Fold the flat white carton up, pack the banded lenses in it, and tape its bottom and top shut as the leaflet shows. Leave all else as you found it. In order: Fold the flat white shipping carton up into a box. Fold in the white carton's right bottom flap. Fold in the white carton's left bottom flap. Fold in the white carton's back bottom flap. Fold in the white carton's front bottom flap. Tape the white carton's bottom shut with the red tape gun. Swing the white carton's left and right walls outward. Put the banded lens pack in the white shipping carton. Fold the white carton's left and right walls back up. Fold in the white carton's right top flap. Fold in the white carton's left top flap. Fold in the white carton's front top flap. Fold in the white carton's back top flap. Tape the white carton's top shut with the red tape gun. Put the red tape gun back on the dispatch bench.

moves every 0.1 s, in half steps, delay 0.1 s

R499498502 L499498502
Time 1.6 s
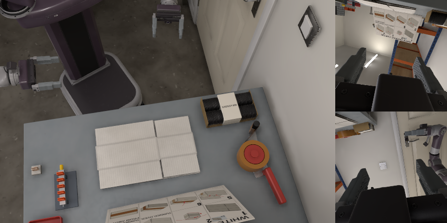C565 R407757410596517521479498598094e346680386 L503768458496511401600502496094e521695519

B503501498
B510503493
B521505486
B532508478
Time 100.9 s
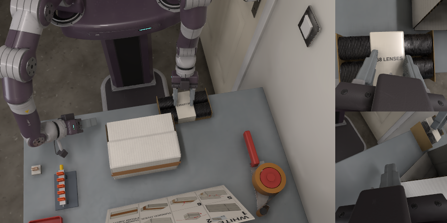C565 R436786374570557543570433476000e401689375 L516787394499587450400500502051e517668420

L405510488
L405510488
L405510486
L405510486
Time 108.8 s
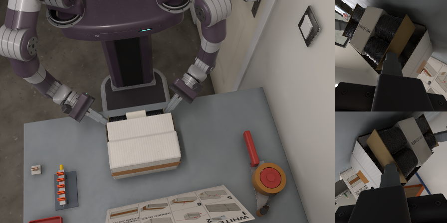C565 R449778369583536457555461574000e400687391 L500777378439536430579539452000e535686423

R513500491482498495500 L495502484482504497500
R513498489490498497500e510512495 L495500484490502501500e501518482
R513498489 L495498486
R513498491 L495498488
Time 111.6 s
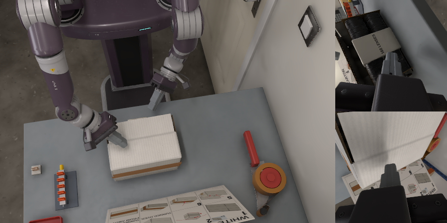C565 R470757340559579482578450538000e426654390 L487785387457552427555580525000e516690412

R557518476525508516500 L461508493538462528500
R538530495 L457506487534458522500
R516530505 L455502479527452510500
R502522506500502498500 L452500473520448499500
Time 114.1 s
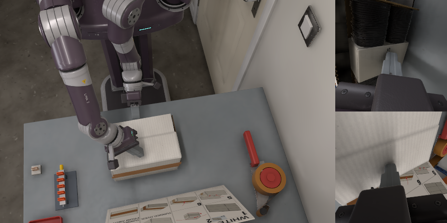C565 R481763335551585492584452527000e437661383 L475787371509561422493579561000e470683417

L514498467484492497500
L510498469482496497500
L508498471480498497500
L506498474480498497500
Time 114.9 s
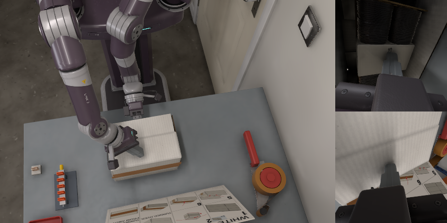C565 R481763335551585492584452527000e437661383 L479787358517538409493592537000e471696413

L505498480484500497500
L503498488
hold
hold
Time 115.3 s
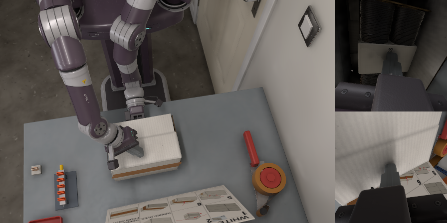C565 R481763335551585492584452527000e437661383 L480787354517528405495596527000e473702412

hold
L503498486494498498500
L506498472488498499500
L508498465488500499500
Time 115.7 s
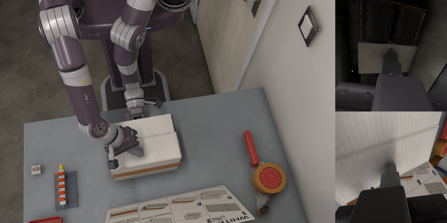C565 R481763335552585492584452527000e437661383 L480787352518525405495597525000e473703412

L508498465490500499500
L508498465492500499500
L506498468
L508498469498500498500
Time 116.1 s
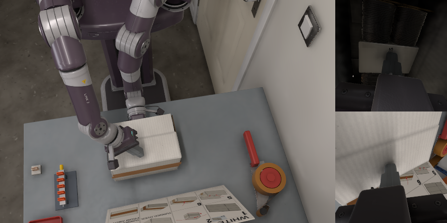C565 R481763335551585492584452527000e437661383 L482787344518518403496598518000e476708409

L506498474
L505498484
R497508508
hold
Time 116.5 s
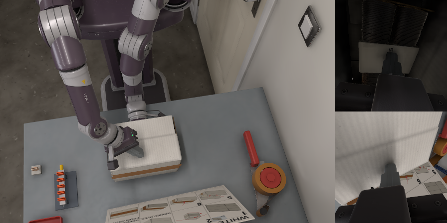C565 R481763335552585491584452527000e437661383 L482787341518518403497598517000e478709408

hold
R489486509 L491498515500510500500
R472470508 L481498541502524500500
R438468504 L475498572510542499500
R406482504 L472498590518556499500
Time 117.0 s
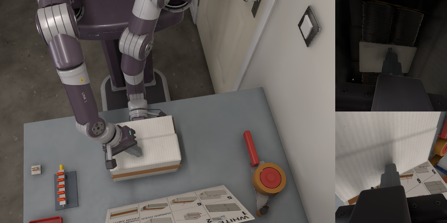C565 R479761335551585492584452527000e436658384 L481787344510518402499598518000e479708408

R390492501 L478500596526562496500
R392498499500498498500 L486502593530562494500
R416510498491488483500 L498502594535560490500
R446522496482480467500 L514500595537554486500
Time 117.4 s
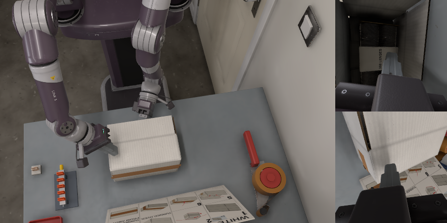C565 R458758335552585492583452528000e423655384 L476787362473535410512594533000e491699407

R473530492465480458500 L548500587529538486500
R489534489451486455500 L581498577521522491500
R493540484441498462500 L602496557512512495500
R489548481436508472500 L611492541
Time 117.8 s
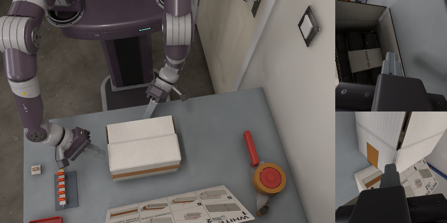C565 R450764333574566484563441550000e411667380 L485787379455556430531583546000e514688406

R485566481443512484500 L614490530502502500500
R483580483455514493500 L612490521500504498500
R493576490474510496500 L590490490487516487500
R504556498490506499500 L561488454472530476500
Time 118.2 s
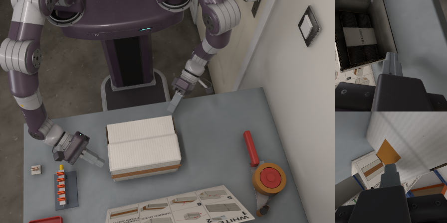C565 R448778329580544459559456567000e405688379 L508785385453557432533582546000e543684416

R506532502 L539488427462538468500
L526486416458540465500
L520486414453540463500
L518486417451538463500
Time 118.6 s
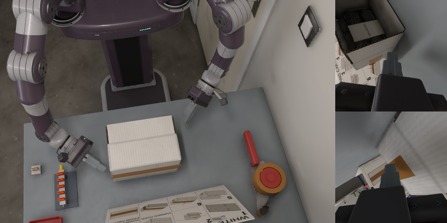C565 R448786329579542455561458568000e406696378 L518783371447550432558580514000e547685416

L521486416449536463500
L520486414449536463500
L518492415450532465500
L513498421452528467500
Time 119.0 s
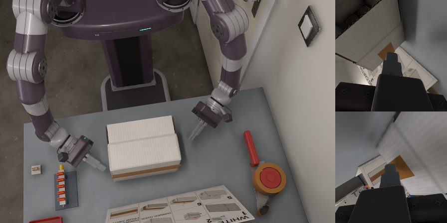C565 R448786329579542455561458568000e406696378 L522781353440540431574560470000e547691411

L503516448466518478500
L494530476483508489500
L492526495
hold
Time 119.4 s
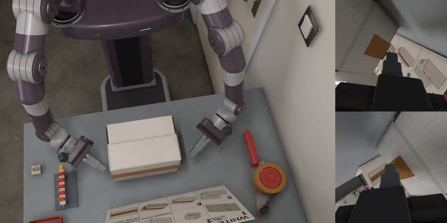C565 R449786329579542455561458567000e406696378 L523784341435534432576538447000e546702408

hold
hold
R508498503500496500500 L480498503500496500500
R516498505500494500500 L460498505500494500500
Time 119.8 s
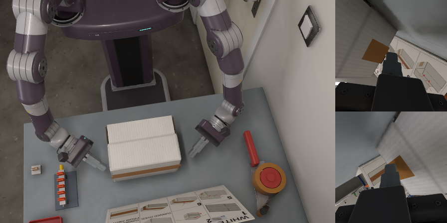C565 R448786329579542455561458568000e406696378 L522785341436534431576537447000e545704408

R518498505 L456498505
R516498505 L464498502500498500500
R516498505 L472498500
R516496505 L478496499
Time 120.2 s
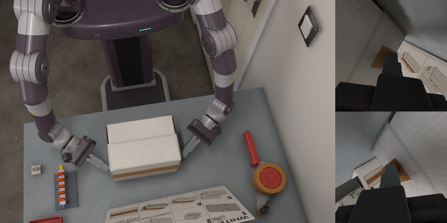C565 R452786330580542457559458569000e408696378 L515785341438534429578537449000e540702407

R512490505 L484490499
R510484505 L486484501
R511482511508498499500 L486482507508502503500
R511486517518498501500 L487486515518502505500
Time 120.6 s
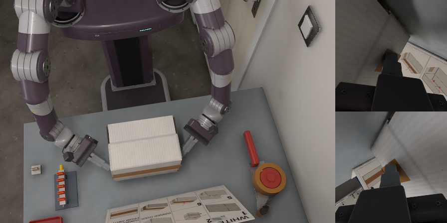C565 R453785330579543456560459568000e409694378 L513784341439535429579537451000e539700406

R511486521526496502500 L489486519524504506500
R512488525530496504500 L489488523529504508500
R512488529534498504500 L488488525535502510500
R510488531538498505500 L488490527539502509500
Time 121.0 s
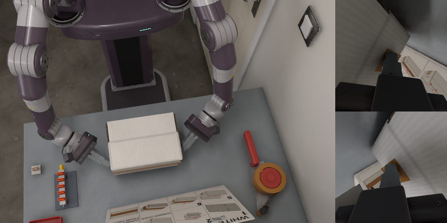C565 R453783333578552465561450561000e410687378 L513782345438544435577547458000e539692406

R510492535542498505500 L488492529541504509500
R510492535544498505500 L488494531543504511500
R510496537546498505500 L488496533545502511500
R511498537547498507500 L488498533545502511500
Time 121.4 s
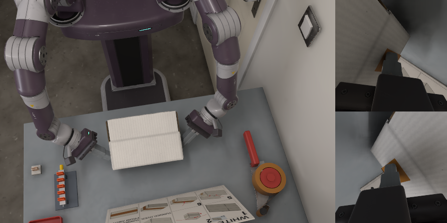C565 R453781339574564482565437544000e411680377 L513781351435558451574562474000e540684405

R511502539549500507500 L488502535547502511500
R511504541549500507500 L488504535547502513500
R509508542549500507500 L488508535549500513500
R509510540548500505500 L488510535547500511500
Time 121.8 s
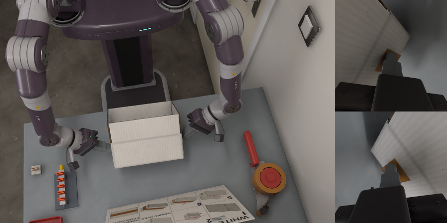C565 R453782346570571505569431520000e413678375 L513781358431566472570572497000e541681403

R509512538548500505500 L488512535545502511500
R508512536546500505500 L488514533545502511500
R508514536542500505500 L488516531543500511500
R508514534540500505500 L490516531541500511500
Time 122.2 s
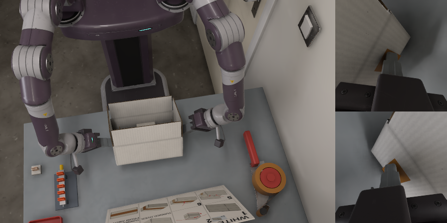C565 R453785353566570529573432497000e415685373 L513784364426568495565573521000e542685400

R508514532538500505500 L490516529537500510500
R510514527534500504500 L490514527533498508500
R510514525530502502500 L489514523529498508500
R507512522524502502500 L489512519525500508500
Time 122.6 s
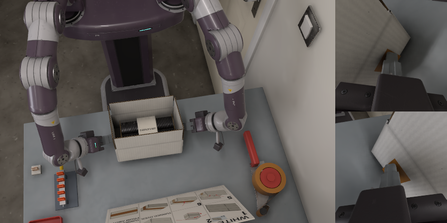C565 R453788359562563547577439479000e416695371 L513788370423563513562567541000e542694398

R509512515514502501500 L489514513514500505500
R509514509506502498500 L490514507504500502500
R509508513502508496500 L492508497492506499500
R509502519498516496500 L493506492482514495500
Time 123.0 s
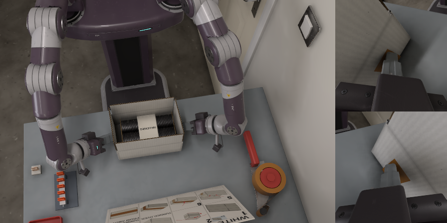C565 R453791361561558554578444472000e417702371 L513791372422559520560564548000e542700397

R510496525496522494500 L495504486473522492500
R510496529496524494500 L495502482467526490500
R510498533498526496500 L493502478461528491500
R510496533498528496500 L493502478459530493500
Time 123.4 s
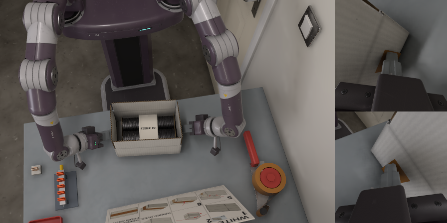C565 R453792365569558543573441464000e414696372 L513791369428567520570566528000e540698396

R512494535496530494500 L490500477458530495500
R514494535496532494500 L488500477456530495500
R516496535496532496500 L487500479456530497500
R516496533496530496500 L487500481458528501500
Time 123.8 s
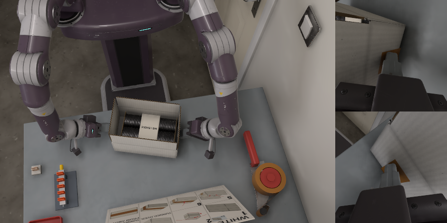C565 R453792372577558526563439452000e410691374 L514792363437576513576564492000e537692395

R518496531496528496500 L485500481460526503500
R518496527496526496500 L485500485462524505500
R515496521498522498500 L483498489468520506500
R513496515498518498500 L486500493474516508500
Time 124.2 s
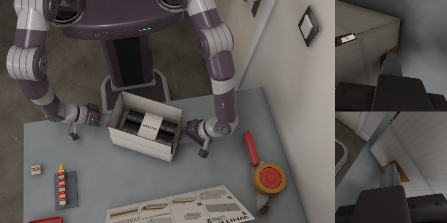C565 R455792379581559508552437443000e409689377 L513792358439579502572557461000e535690396

R511496507e506504496 L488500499484510507500e500510504
hold
R508498497500502496500
hold
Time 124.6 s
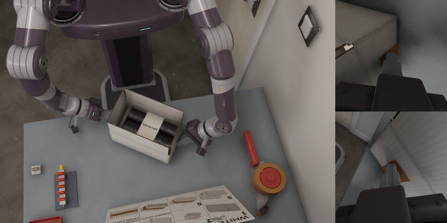C565 R456792381581559502548436439000e409689377 L512791356437578497568553449000e535690397

R506496498498502498500
hold
hold
R490492503502504496500 L506492500
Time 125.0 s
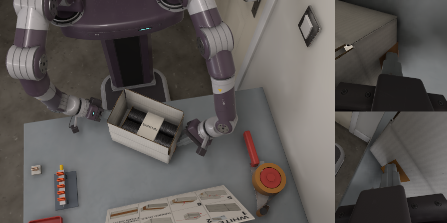C565 R456792381581559501547436439000e409689377 L512792356437578496568553449000e535690397

R476484504506508496514 L518480493
R474472496517520491507 L517452483502502504500
R479464483527532486504 L509430477502502506500
R482460475535538484500 L500414474505502508500
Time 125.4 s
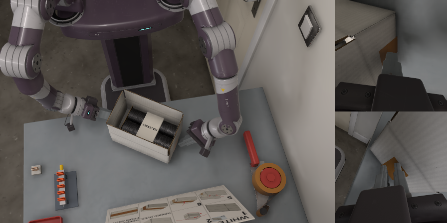C565 R453789381583556499541439432006e404687377 L514787354436577498567554449000e537689397

R482458469539542481509 L498410474505502510500
R482456469541544481500 L497424478503502508500
R482456469539544481505 L497446486502502506500
R482456469539542481500 L498472494
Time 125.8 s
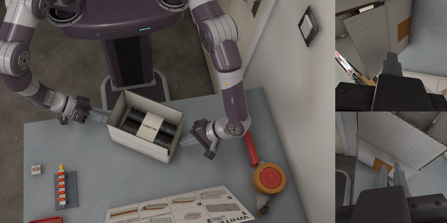C565 R449781375587547487510457410015e397684378 L514770348432573500563559450000e537681397

R482456469539542481505 L500490500500500502500
R482458469537542484500
R484460473535538484500
R495470478525528486500
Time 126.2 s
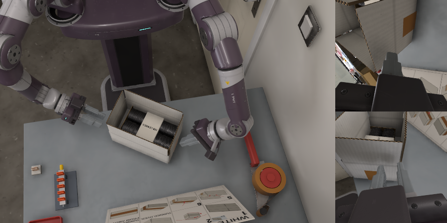C565 R445772368586542472476485404025e393678380 L514767347431572501562560450000e536680397

R505480482517520491500
R507490489
R504496498
hold
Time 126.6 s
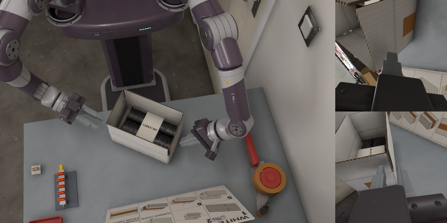C565 R445768364584541465461500408025e394675380 L514767347431572501562560450000e536680396

hold
R500498502
R502498500500500500500 L498498502
R510498495 L488498501
R517498491500502500500 L478498501
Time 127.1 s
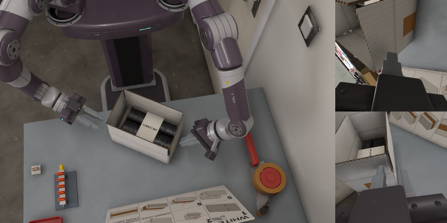C565 R445768363584541465461500408025e394675380 L514767347431572501562560450000e536680396

R523498488 L472496506500500498500
R527496488 L473494512498500496500
R529498488 L471496516498500496500
R531502488 L467500516498498494500
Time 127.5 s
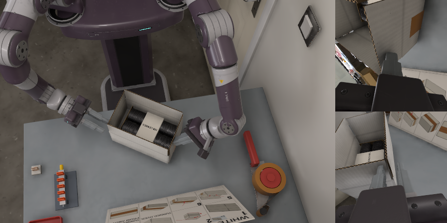C565 R450768361584541464461500408025e400675379 L508766348432573500563559450000e533677397

R531506490 L465508516498498494500
R529508490 L463514518498498494500
R526512492 L465518518498498494500
R526514492 L469522514498498496500
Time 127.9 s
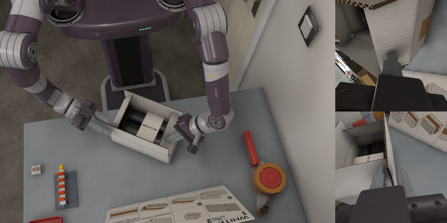C565 R456769358584541464461500408024e406676377 L501769351436577497567554450000e529673397

R524518492 L477524512498498496500
R522518495 L483524509500498496500
R516520495 L485522509500498496500
R512518497 L487520509500498498500
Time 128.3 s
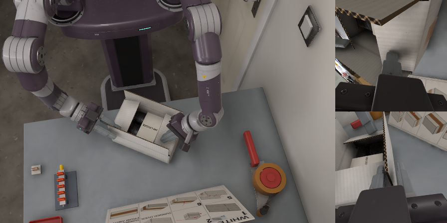C565 R460773357584541464461500408025e410680376 L498773353439579495570551450000e525673398

R506514500 L490516507
R502510500500500500483 L492512507500500500500
R500506502 L494508504
R500504502
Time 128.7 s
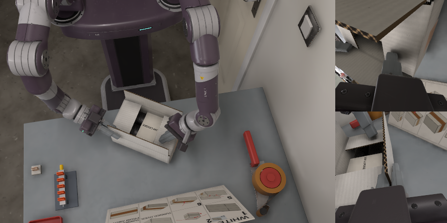C565 R461775356584540464461500408008e412683375 L497776353440580494571549450000e524674397

hold
R500504502498500502497 L496502504
R500504502492500505500 L499502508
R500504504486502507500 L501502514
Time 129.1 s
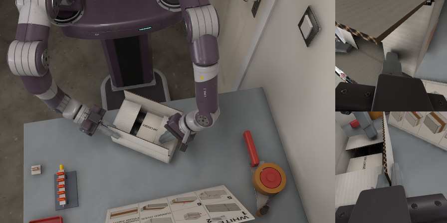C565 R461775356584540464461499408007e412683375 L496776354440580494571549450000e524674397

R500504504477502512500 L503500520
R500502504471502514500 L505500520
R500502506467502516500 L505500518
R500502506465500516500 L509498515
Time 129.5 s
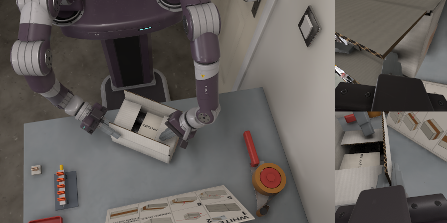C565 R461775357581539457461481410007e414683376 L497776356440580494571549450000e524673398

R500502506465500516500 L525490510
R500502504465502516500 L544478503502498500500
R500502504463502516500 L568462495504494500500
R500502504463502516500 L580456495508488503500
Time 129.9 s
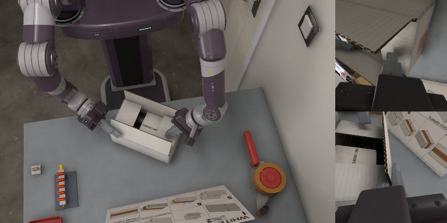C565 R462775357577536448465456418007e417686377 L504773357440580494571550451000e528671400

R500502504465502516500 L562468500516472507500
R500502504467502516500 L533482508527458512500
R500500504473502514500 L513490511531448514500
R498500502481502509500 L509494511533446514500
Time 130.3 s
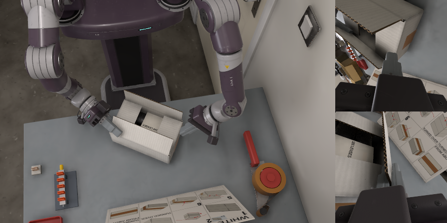C565 R462776358574530440470435430007e419690378 L514767357436577491576560476000e535668402

R498500500488502507500 L509494511533448514500
L509494511531448516500
L509494509531448514500
L509496511531446514500
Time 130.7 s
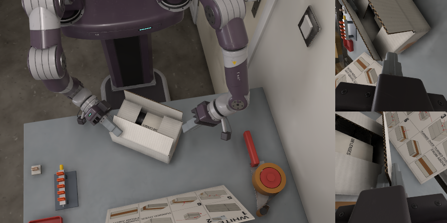C565 R462776358573529438472430434007e420692379 L516766359433573483570569520000e539667404

L509494509531448514500
L509494509531448514500
L511494509531448514500
L511496511533448514500
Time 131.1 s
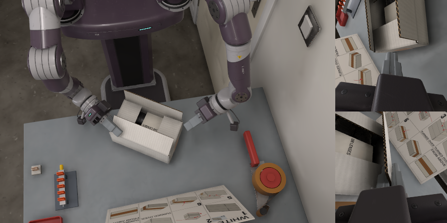C565 R462776358573529438472430434007e420692379 L519765361435571474548565559000e541665407

L511496511533448516500
L511496511531446514500
L511496511531448514500
L511496511531448514500
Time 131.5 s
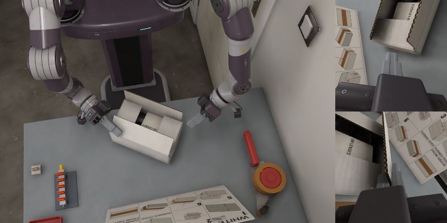C565 R462776358573529438472430434007e420692379 L521765363439571466513551585000e543662409

L511496511531448514500
L513496511533448514500
L513496511533448514500
L511498511531448514500
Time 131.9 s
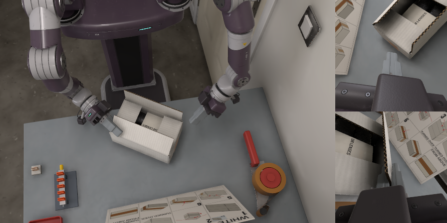C565 R462776358573529438472430434007e420692379 L524764365445574461474529592000e543658411

L511496513531446514500
L507496518531450514500
L483500541525462510500
L452502563514476507500
